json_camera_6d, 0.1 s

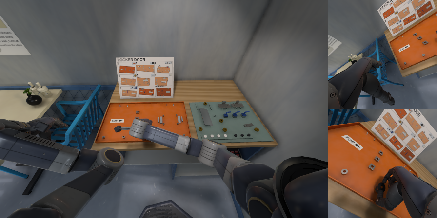R -119 139 732, 0 69 73, -4 -73 68, 13, tips 18 27 107, 18 64 109, 6 45 63, -10 42 56, -22 42 51. L -424 114 502, 0 69 73, 19 71 -67, 96, tips 15 12 123, 21 -106 124, 4 -106 125, -13 -107 122, -28 -104 102. Base. Camera 667, 0 -68 -73
{"right": {"position": [-0.119, 0.139, 0.732], "rotation": [-0.999, 0.030, -0.024, -0.038, -0.728, 0.685], "gripper": 0.013, "thumb": [0.018, 0.027, 0.107], "index": [0.018, 0.064, 0.109], "middle": [0.006, 0.045, 0.063], "ring": [-0.010, 0.042, 0.056], "little": [-0.022, 0.042, 0.051]}, "left": {"position": [-0.424, 0.114, 0.502], "rotation": [0.981, -0.139, 0.133, 0.192, 0.715, -0.672], "gripper": 0.096, "thumb": [0.015, 0.012, 0.123], "index": [0.021, -0.106, 0.124], "middle": [0.004, -0.106, 0.125], "ring": [-0.013, -0.107, 0.122], "little": [-0.028, -0.104, 0.102]}, "base": [0.000, 0.000, 0.000]}

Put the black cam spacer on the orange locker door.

{"right": {"position": [-0.119, 0.138, 0.732], "rotation": [-0.999, 0.029, -0.026, -0.038, -0.728, 0.685], "gripper": 0.000, "thumb": [0.017, 0.035, 0.103], "index": [0.020, 0.053, 0.103], "middle": [0.006, 0.044, 0.063], "ring": [-0.010, 0.042, 0.056], "little": [-0.021, 0.042, 0.051]}, "left": {"position": [-0.424, 0.114, 0.502], "rotation": [0.981, -0.138, 0.134, 0.192, 0.715, -0.673], "gripper": 0.096, "thumb": [0.015, 0.012, 0.123], "index": [0.021, -0.106, 0.124], "middle": [0.004, -0.106, 0.125], "ring": [-0.013, -0.107, 0.122], "little": [-0.028, -0.104, 0.102]}, "base": [0.000, 0.000, 0.000]}
